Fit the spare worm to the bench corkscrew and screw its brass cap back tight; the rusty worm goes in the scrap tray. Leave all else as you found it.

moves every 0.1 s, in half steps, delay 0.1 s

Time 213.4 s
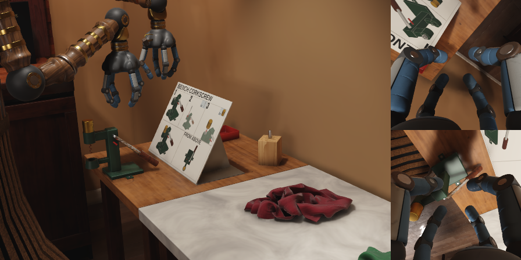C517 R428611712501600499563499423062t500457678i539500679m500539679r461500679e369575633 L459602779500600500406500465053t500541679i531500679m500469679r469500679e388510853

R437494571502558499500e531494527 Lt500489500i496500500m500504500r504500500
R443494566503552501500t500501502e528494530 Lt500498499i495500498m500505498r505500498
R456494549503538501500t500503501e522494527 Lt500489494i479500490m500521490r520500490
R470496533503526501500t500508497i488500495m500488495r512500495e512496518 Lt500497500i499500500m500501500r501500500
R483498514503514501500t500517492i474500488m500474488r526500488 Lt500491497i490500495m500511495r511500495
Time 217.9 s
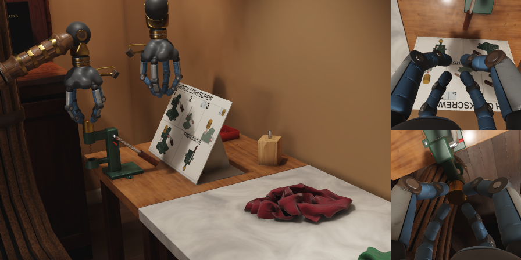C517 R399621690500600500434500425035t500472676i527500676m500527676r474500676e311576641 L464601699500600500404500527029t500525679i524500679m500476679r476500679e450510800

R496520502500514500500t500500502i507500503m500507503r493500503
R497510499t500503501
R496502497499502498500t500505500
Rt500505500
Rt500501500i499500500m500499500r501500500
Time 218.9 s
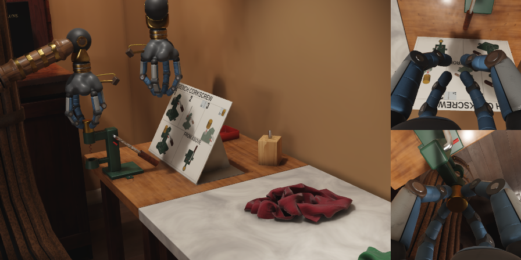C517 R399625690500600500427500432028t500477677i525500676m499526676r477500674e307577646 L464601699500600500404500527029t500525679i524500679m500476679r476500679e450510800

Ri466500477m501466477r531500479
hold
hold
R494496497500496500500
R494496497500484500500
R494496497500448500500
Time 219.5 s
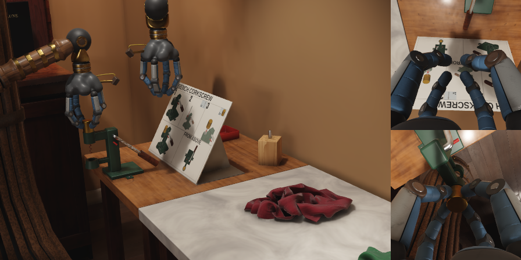C517 R399625690500600500429500430028t500477677i525500676m499525676r477499675e307577646 L464601699500600500404500527029t500525679i524500679m500476679r476500679e450510800

R494496497500410500500e540484428
R494494497500392500500i466496477m506466477r531504479e554472404
R494494494500388500500t500526483i467491478m511466477r531508480
R494494494500388500500i467489478m513466477r531510480e565458407
R497494495501390502500e573452409
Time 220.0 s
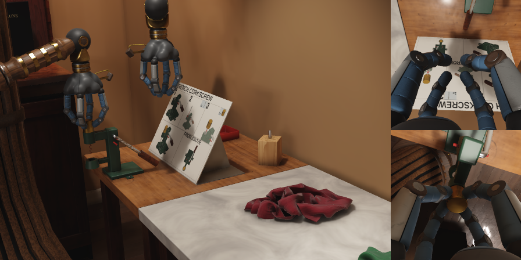C517 R399625690501600500507500400027t500478677i525503676m495525675r478495674e316572629 L464601699500600500404500527029t500525679i524500679m500476679r476500679e450510800

R500496496501390502500i465492476
R500496496500390500500e574440427
R501496497500390500500i463495475m506465476r529506480
R502496499501390502500
R502496499501390502500e576428451
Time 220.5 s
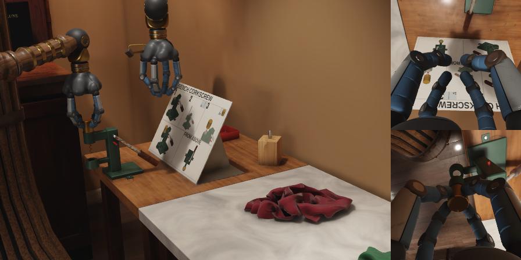C517 R398625689501600500590499456028t500478677i527498676m501525676r479499674e334558607 L464601699500600500404500527029t500525679i524500679m500476679r476500679e450510800

R501496502500390500500i463499474m504465476r528505481
R499496503500388500500
R497496504501388502500e571424475
R497496504501390502500
R496496505500390500500
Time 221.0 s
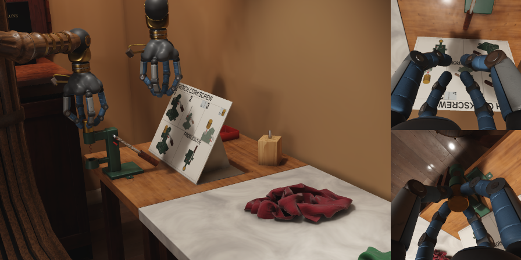C517 R399624689500600500583500555028t500478677i527498676m501526676r479500674e352539597 L464601699500600500404500527029t500525679i524500679m500476679r476500679e450510800

R493494504500390500500e565424494
R493496504500390500500e564422501
R492496502500390500500e558426507
R492496502501388502500i462500474r528504481e554428511
R489496501499388503500e552430515
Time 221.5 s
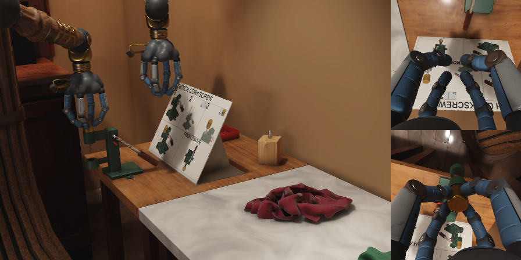C517 R400624689501600500495500600028t500478677i527498676m501526676r479500674e369519596 L464602699500600500404500527029t500525679i524500679m500476679r476500679e450510800

R488496500500390500500e547434520
R490496499500390500500e547430522
R489496497498390501500
R488496495498392501500
R490496494500394500500
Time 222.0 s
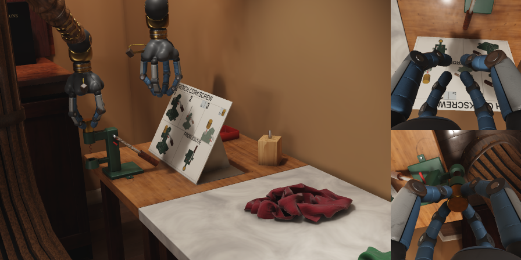C517 R400624690500600500412500547028t500478677i527498676m500526676r479499674e382501602 L464601699500600500404500527029t500525679i524500679m500476679r476500679e450510800

R492496493500394500500e534440534
R491496491498394501500t501526483i462500473r527505481e536436540
R492496490498396501500e531442540
R494496489498396501500t501524485i465501476m503468478r525503483e528448542
R494496489500396500500t500511494i483500491m503484492r512502494e525446541
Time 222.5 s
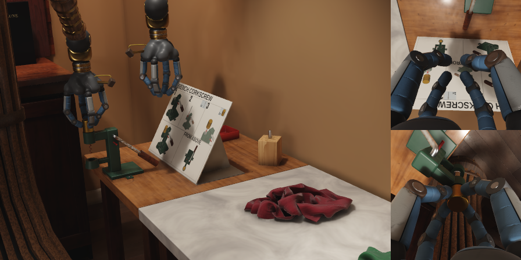C517 R399624691500600501413500451028t500478677i527498676m500525676r479499674e391486611 L464601699500600500404500527029t500525679i524500679m500476679r476500679e450510800

R497496490500396500500t500499500i499500500m500499500r500500501
R497496490497422499500i501500500m501501500r499501500
R500496491497466499500t500499499i501500500m501502500r499501499
R501498493500492500500t500500499i501500500m501503500r499502499
R500498496t500499499i503500500m500504500r498502499
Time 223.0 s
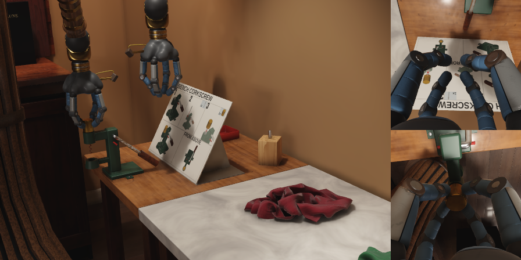C517 R398624690500600500459500409034t500473678i529498677m500527676r475497676e395476620 L464601699500600500404500527029t500525679i524500679m500476679r476500679e450510800

Rt500499499i504500500m500502500r498502499
R499498498499524498500i502500500
R497498499500566500500t500500498i499500499m500499500r499501499e488526475
R497498499500596500500t500501499i498500500
R497500499500604500500
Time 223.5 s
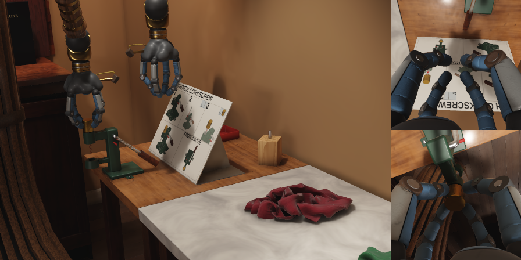C517 R399624689500600500432500426038t500471677i531498677m500529676r472499675e394478617 L464601699500600500404500527029t500525679i524500679m500476679r476500679e450510800

R497500499500604500500i499500500r501500500
R497500499499604498500e474550464
R497500499499604498500r502499500
R496500500500602500500
R496500500500602500500e467554470
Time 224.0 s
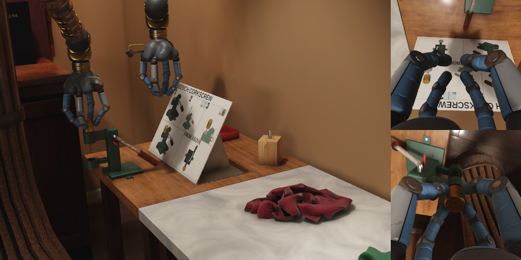C517 R399624689500600500401500517037t500472676i530498677m500528676r472500675e387493605 L464601699500600500404500527029t500525679i524500679m500476679r476500679e450510800

R497498499500604500500r503499499
R497498499499604498500
R495500498499606498500r503499499e459562479
R495500498500608500500
R497500499500608500500r503498499e456564486
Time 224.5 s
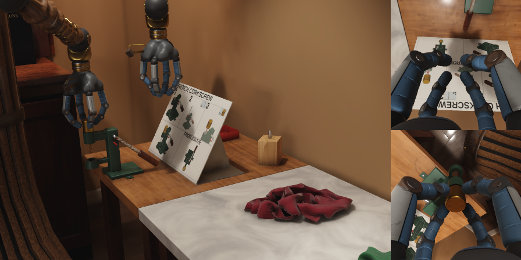C517 R399624689500600500461500592037t500472676i530498677m500529676r473499675e376509598 L464601699500600500404500527029t500525679i524500679m500476679r476500679e450510800

R497500499499608498500
R496500500499608498500
R496500500500610500500e445568500
R496500500500610500500
R496500500499608498500
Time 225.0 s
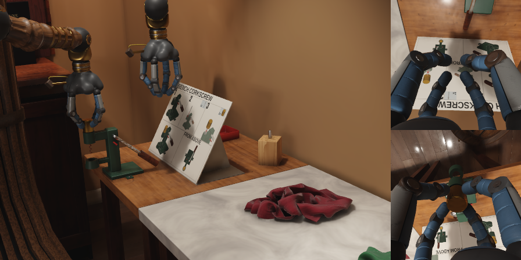C517 R399624689499600500561500580037t500472676i530498677m500529676r474498675e362528595 L464601699500600500404500527029t500525679i524500679m500476679r476500679e450510800

R496500500499608498500r501501500e442570516
R497498499499608498500
R498498501499608498500r500501500e438568529
R496500502500610500500t500498501i501500500m500501500r498501501
R496500500500610500500t500497501r497500501e437564544
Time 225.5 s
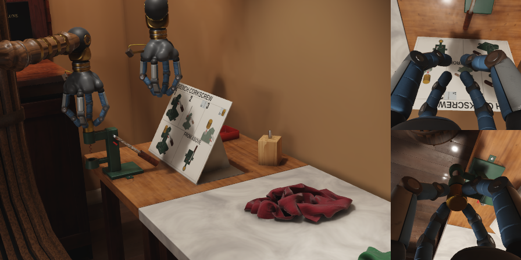C517 R399624689500600500599500488037t500472676i530498677m500529676r475499675e344548600 L464601699500600500404500527029t500525679i524500679m500476679r476500679e450510800

R496500500499608498500t500497501i501501501m500502501r497500501
R498498501499608498500t500496501i503501501m500503501r495501502
R496500502499608498500i503501502m500504502r494501503e438556566
R497500499497608499500t500497501i503501501
R497500499497608499500t500501501i500501501m500501502r499500502e443546579
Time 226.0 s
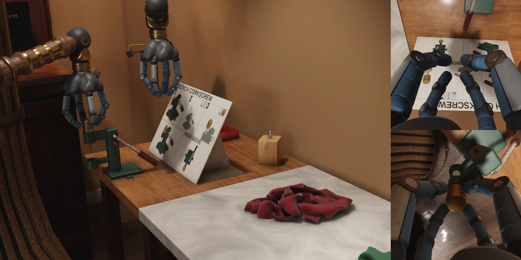C517 R399624689500600501539501408046t500467678i533499678m500532678r468500678e326565615 L464601699500600500404500527029t500525679i524500679m500476679r476500679e450510800

R496500502499608498500t500503501i497501501m500497501r503500501
R496498502499608498500t500504500e450534587
R496498500497608499500t500505500i495500500m500495500r505500500
R497500499497600499500t500505500i494500500m500495500r505500500e466516576
R496500500499558498500t500505500i494500500m500495500r505500500
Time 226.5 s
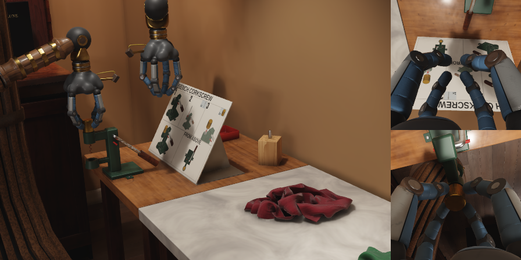C517 R399624689499600501441500420038t500471679i529500679m500529679r471500679e310576640 L464601699500600500404500527029t500525679i524500679m500476679r476500679e450510800

R497500499499506498500t500501500i495500500m500494500r505500500
R497500499499452498500t500499500i499500500m500494500r506500500e524492457
R497500499499410498500t500502499i497500499m500498499r502500499
R498498496499392498500t500508497i488499495m500490495r510501495e555472408
R499498498500390500500t500514493i479499489m501482489r518501489
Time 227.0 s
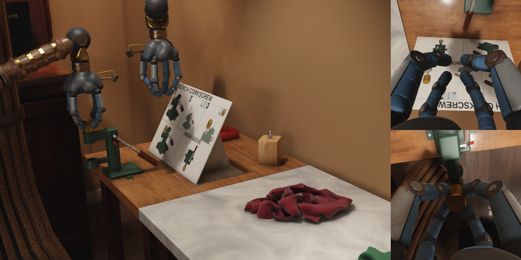C517 R399624689500600500466500406032t500473679i527501680m499525680r475499680e311576638 L464601699500600500404500527029t500525679i524500679m500476679r476500679e450510800

R497498499501390502500t500517491i474499486m501476486r524501486e566458409
R497498499501390502500m501478487
R497498499503390501500i476499486e569446421
R496496500503390501500
R495496498501390502500e572436435
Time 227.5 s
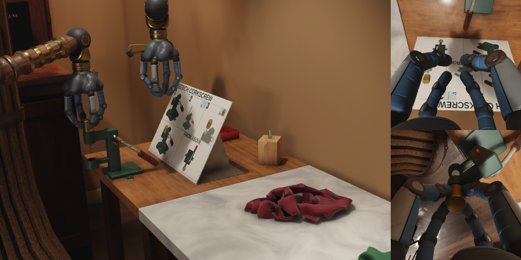C517 R399624689501600500564499423029t500475678i525501679m499524678r476499678e327564614 L464601699500600500404500527029t500525679i524500679m500476679r476500679e450510800

R495498498501390502500
R496498500501390502500e571428452
R495496498501390502500
R495496498501390502500
R495496498501390502500e570426473
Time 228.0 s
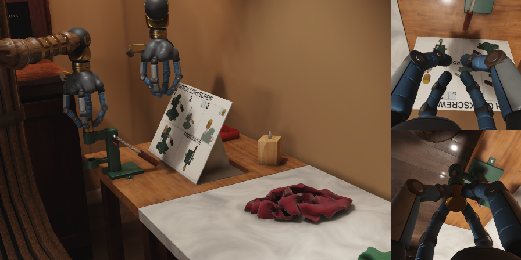C517 R399624689501600500599499516029t500475678i525502679m499524678r476499678e346546600 L464601699500600500404500527029t500525679i524500679m500476679r476500679e450510800

R495496498501390502500
R495496498500390500500
R495496498500390500500e563422495
R495496498499390503500
R496496497499390503500
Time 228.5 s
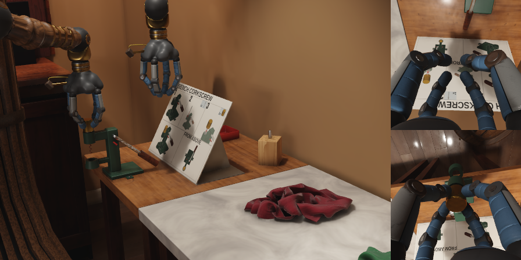C517 R399624690501600500536499593029t500476678i525502679m499525679r476500678e363527595 L464601699500600500404500527029t500525679i524500679m500476679r476500679e450510800

R496496497500390500500i476497487m502477488r522501488e553426510
R494496497500390500500
R495496496498390501500
R496496497498392501500e546434525
R496496497500394500500
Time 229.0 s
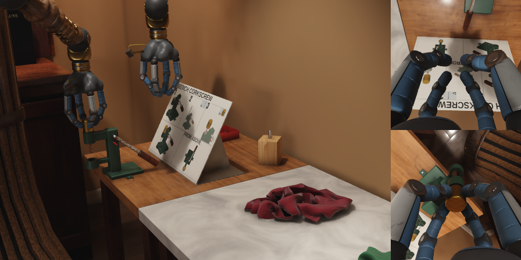C517 R399624690500600500438500578029t500476678i524502679m498525679r476499679e377508598 L464601699500600500404500527029t500525679i524500679m500476679r476500679e450510800

R495496496500394500500i477497487m503477487r523502487e541434530
R495496496498394501500
R496496497498396501500
R496496497500396500500e532444537
R495496496500396500500
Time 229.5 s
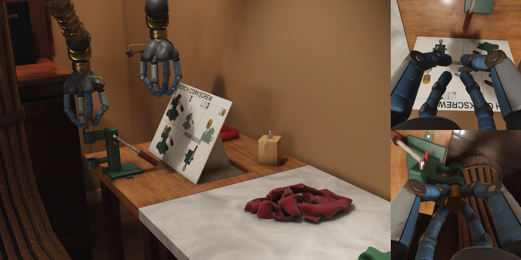C517 R399624690500600500400500491029t500475678i524502679m498524678r476499679e387492606 L464601699500600500404500527029t500525679i524500679m500476679r476500679e450510800

R496496497499396498500i478498488m503479489r522503488
R498496496499396498500t500507497i489499495m502490495r511502495e527450549
R498496496498394501500t500501500i500501500m500501500r500501500
R498496496498418501500t500499500i501500500r499500500
R496498497500462500500t500499499i501500500m500502500r499501500
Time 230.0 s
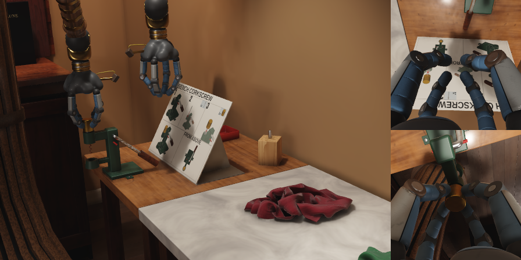C517 R399623690500600500451500413032t500474679i526502679m498525679r474499679e395477618 L464601699500600500404500527029t500525679i524500679m500476679r476500679e450510800

R496498497t500499499i502500499m500502500r499501499
Rt500498499i503500499m500503500r497501499
Rt500493499i508499499m501508500r491501499
R496498502500520500500t500492499i507499500
R496498502500560500500t500494500m502506500r494501500e489524476
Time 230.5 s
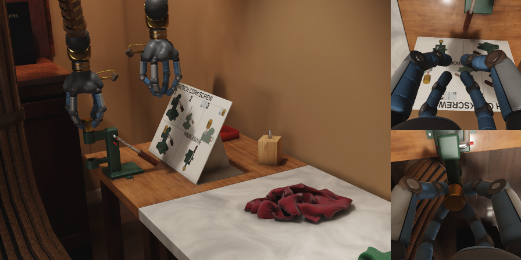C517 R399623689500600500458500409043t500468678i531501678m498530678r468499678e395475619 L464601699500600500404500527029t500525679i524500679m500476679r476500679e450510800

R497500499500592500500t500499501i503499501r498501501
R497500499500602500500
R496500497499604498500r501500500e476548461
R495500498499604498500t500501500
R496500502500604500500
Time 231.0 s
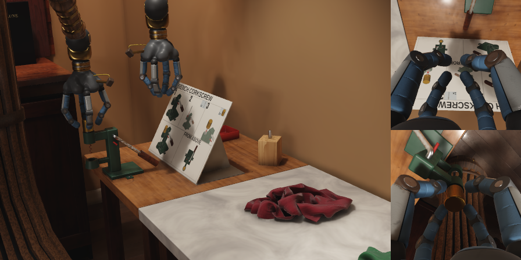C517 R399623689500600500403500475050t500465679i535500679m500534678r465500679e390486610 L464601699500600500404500527029t500525679i524500679m500476679r476500679e450510800

R496498502500604500500e468556467
R497498499499604498500
R496500500499602498500e467554473
R496500500502602499500
R497500499502606499500
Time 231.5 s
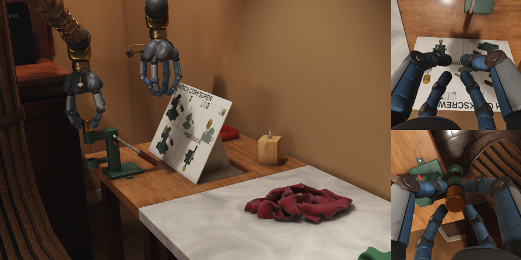C517 R399623689500600500426500568050t500465679i535500679m500534678r465500679e381501601 L464601699500600500404500527029t500525679i524500679m500476679r476500679e450510800

R497500499500608500500e458562482
R496500500500608500500
R496500502499608498500
R496500502499610498500e452568496
R497498499500610500500
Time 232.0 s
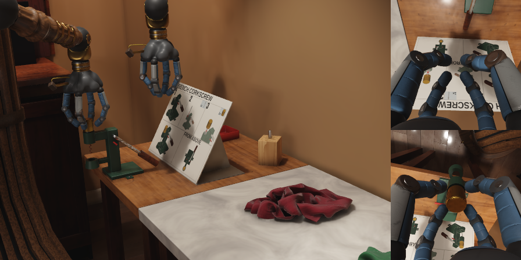C517 R399623689500600500521500598050t500465679i535500679m500534678r465500679e368520595 L464601699500600500404500527029t500525679i524500679m500476679r476500679e450510800

R497500499500608500500
R497500499500608500500e444568510
R496500500499608498500
R497500499499608498500
R496500500500608500500e440570528
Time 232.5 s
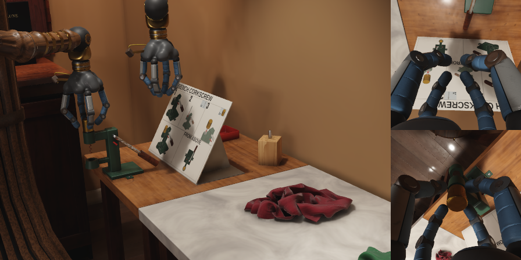C517 R399623689500600500595500531050t500465679i535500679m500534678r465500679e352539597 L464601699500600500404500527029t500525679i524500679m500476679r476500679e450510800

R496498500500608500500
R498498501499608498500e439564543
R498500501497608499500
R496500500497608499500e437560560
R496500500499610498500
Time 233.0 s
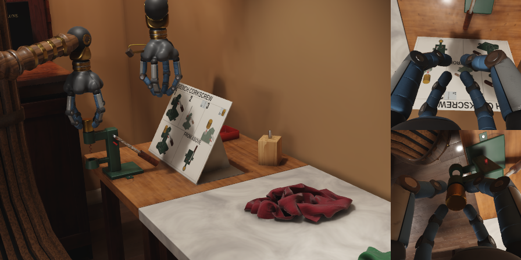C517 R399623689499600500575501434050t500465679i535500679m500535678r465500679e334558607 L464601699500600500404500527029t500525679i524500679m500476679r476500679e450510800

R496500500499610498500e438552570
R496500502499608498500t500502500i497500500m500499500r502500500
R498498501499608498500t500505500i495500500m500496500r505500500e447542582
R497498499497608499500i495500500
R497500499497608499500t500505500i494500500m500496500r505500500e454528587
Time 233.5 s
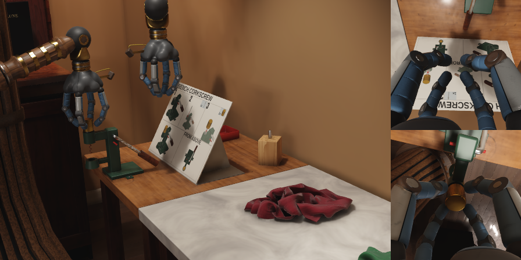C517 R399623689500600501479501402045t500468679i532500679m500533679r468500679e316572628 L464601699500600500404500527029t500525679i524500679m500476679r476500679e450510800

R496500502499602498500t500505500i494500500m500496500r505500500
R496500502499562498500t500505500i494500500m500496500r505500500
R496500500497512499500t500502500i494500499m500496500r505500500
R496500497497456499500t500499500i499500499m500495500r505500500e524490457
R496500497499414498500m500495500r501500500e541482425
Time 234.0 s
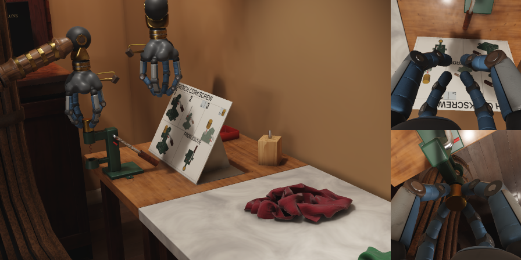C517 R399623690500600500433500426034t500473679i526501680m500527679r474500679e308577645 L464601699500600500404500527029t500525679i524500679m500476679r476500679e450510800

R496498497502396499500m500495500
R497498499502392499500t500502499i498499499m500499499r503501498e558466411
R498498501500392500500t500508497i490499496m501492496r512501495
R496498502501392502500t500514494i481499491m501484491r519500491e568452417
R496498502503392501500t500518491i475499487m501478488r524500487
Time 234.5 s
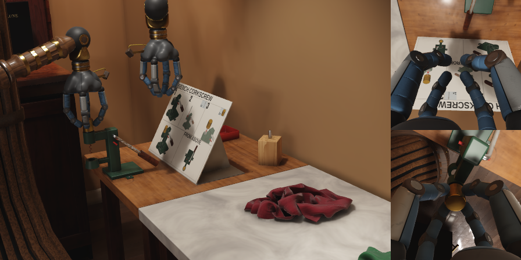C517 R399623689500600499524499403031t500473679i526501679m500524678r476500679e320570623 L464601699500600500404500527029t500525679i524500679m500476679r476500679e450510800

R496496500503392501500i475498486m500478487r523499487e568442428
R496496500501394502500i476497487
R496496500501394502500t500515492r522498488e570434448
R496496500501394502500m501478488
R494496501501394502500e567432461
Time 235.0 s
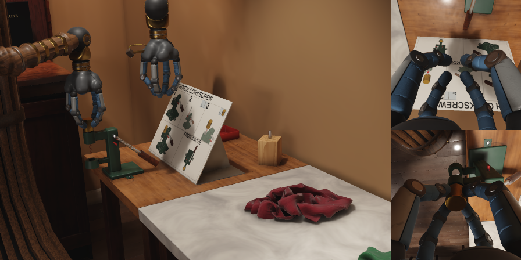C517 R399623689501600499595499470030t500474679i526502679m500523678r477501678e338554604 L464601699500600500404500527029t500525679i524500679m500476679r476500679e450510800

R493496499501394502500
R493496499501394502500e565428473
R493496499501394502500
R492496498501394502500i476495487m502478487e563426486
R492496498501394502500
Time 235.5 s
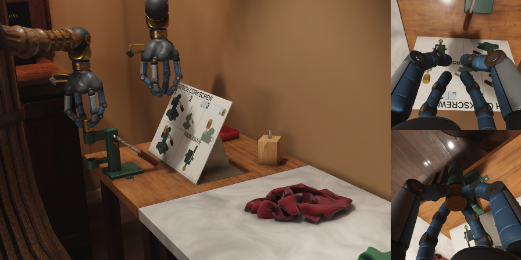C517 R399623690501600500576499565030t500474678i525503679m499524678r477501679e356535596 L464601699500600500404500527029t500525679i524500679m500476679r476500679e450510800

R494496497498394501500
R494496497498394501500e556428506
R494496497498394501500
R494496494500394500500
R494496494501394502500e549428514
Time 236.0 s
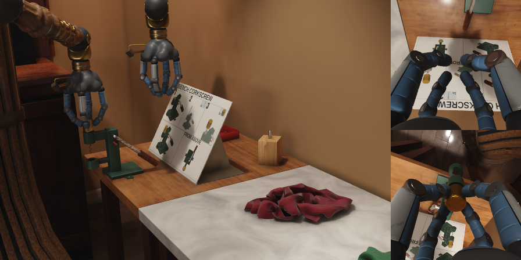C517 R399623690501600500485500599030t500474678i525503678m499524678r476501679e371516596 L464601699500600500404500527029t500525679i524500679m500476679r476500679e450510800

R494496494498394501500
R497496495498394501500
R497496495498394501500i477494487m503478487
R497496495500394500500e539438533
R497496495500394500500
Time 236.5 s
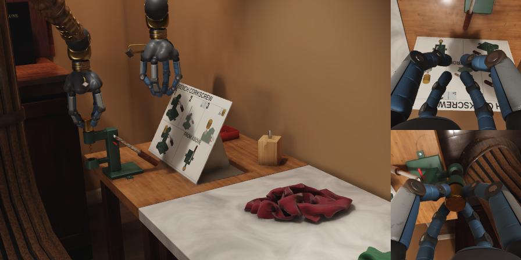C517 R399623690500600501408500539030t500474679i525502678m499523678r476500679e382499602 L464601699500600500404500527029t500525679i524500679m500476679r476500679e450510800

R499494494499394498500
R500494496499394498500e533438539
R500492496497392499500i477494487m504479488
R501492497497392499500
R501492497500394500500
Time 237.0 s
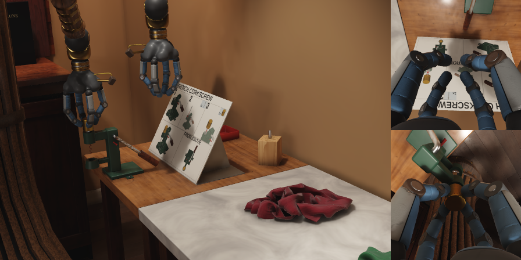C517 R398623689500600500419500442030t500473679i525501678m500523678r476499679e392483612 L464601699500600500404500527029t500525679i524500679m500476679r476500679e450511800

R499490498500394500500e523446549
R500490500500398500500e522444552
R500492500500434500500t500517491m502481490
hold
hold
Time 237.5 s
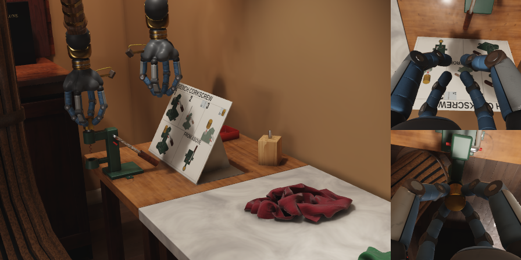C517 R399622689500600500485500401030t500473679i526500679m501522677r477500679e397471623 L464601699500600500404500527029t500525679i524500679m500476679r476500679e450510800

R496498500499500498500t500513494i482496491m502487494r516498492
Rt500512494m501488494r515498493
R496498500500500500500t500513494
Rt500513493
hold
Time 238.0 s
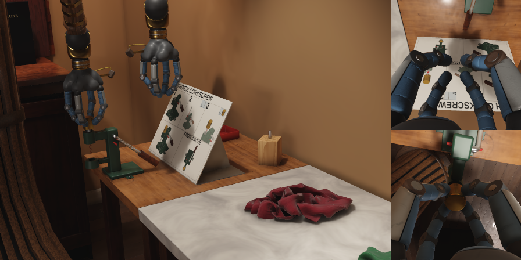C517 R399622689500600500485500401030t500473679i526500679m501523678r477500679e397471623 L464601699500600500404500527029t500525679i524500679m500476679r476500679e450510800

R496496500
R496484500500506500500
R497470499500512500500
R499452498500518500500r515497492
R500438496500522500500t500514493i480496490m501487493r516497492
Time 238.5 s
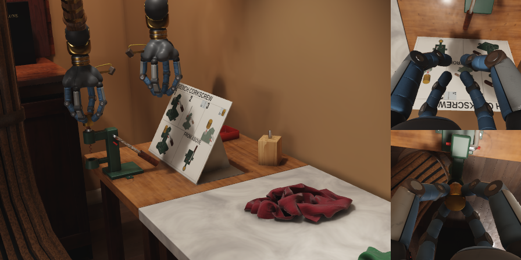C517 R399617689500600500479500402030t500473679i526500679m501523678r477500679e397469622 L464601699500600500404500527029t500525679i524500679m500476679r476500679e450510800

R508442489500526500500t500516492i478496488m501485492r518497490
R521458479500528500500t500517491i476496487m501482490r521497489e485482460
R537478464500528500500t500518491i475496486m501481490r522497488e478510444
R552494449500530500500m501482490e476516440
R563502440500532500500r521497488e480514456
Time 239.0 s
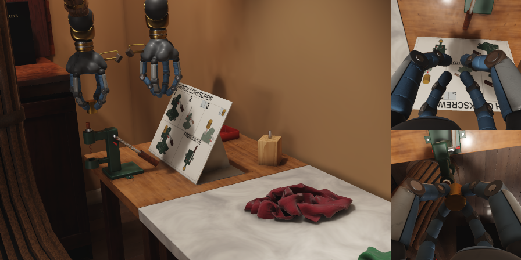C517 R406607683500600500455500411030t500473679i526500679m501522678r477499679e393462612 L464601699500600500404500527029t500525679i524500679m500476679r476500679e450510800

R568504437500534500500e477524451
R571502438502536499500e472538445
R569500435501536497500e472532454
R567504436499536498500e483526468
R572502435499536498500e488520482
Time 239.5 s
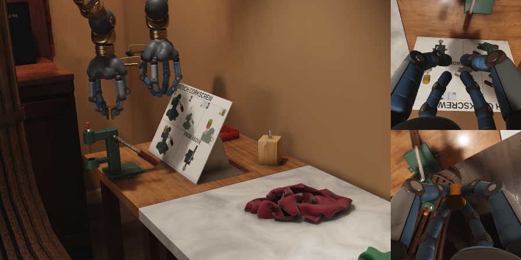C517 R425608666500600500428500431030t500473679i526500679m501522678r477499679e386469598 L464601699500600500404500527029t500525679i524500679m500476679r476500679e450510800

R568504437500536500500e483536477
R572500435499534498500e478546473
R566506434499534498500e488546486 L483504498
R569502435501536497500e496532497 L469502494
R572500435501536497500e501528506 L448506492
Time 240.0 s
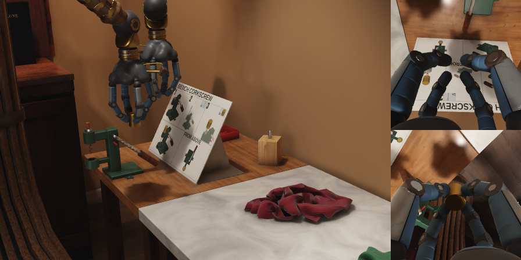C517 R446609648499600500409499459030t500473679i526500679m501522678r477499679e381478592 L462602699500600500404500527029t500525679i524500679m500476679r476500679e450511800

R568504437499536498500e506530515 L429512491
R562502443499532498500e509528520 L416512489
R556500449499528498500m501483491r520496489e511526524 L408514487
R542500461499522498500 L403516485
R525500475498514496500 L401516486
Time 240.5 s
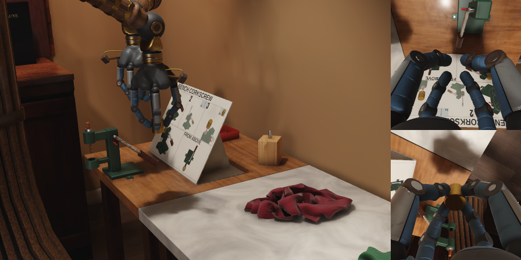C517 R464611632499600501401499489030t500473679i526500679m501522678r477499679e382484595 L441606696500600500404500527029t500525679i524500679m500476679r476500679e448517799

R511498487498508496500 L401516486
R500496496499502498500 L403516485500502500500
L403518485e492536465
L403516485e490536462
R497498499 L413514486e487536464
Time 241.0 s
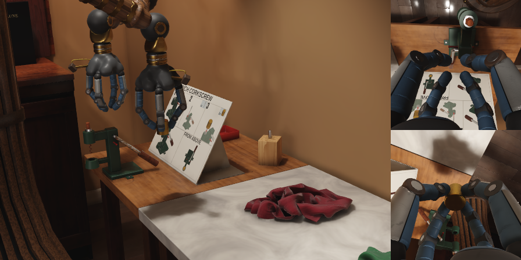C517 R466611629500600500400500493030t500473679i526500679m500522678r477499679e383486596 L415611692500600500404500527029t500525679i524500679m500476679r476500679e444527792

L423512488
Rt501518490m501484491 L442510493
L460506494
L477502496
hold
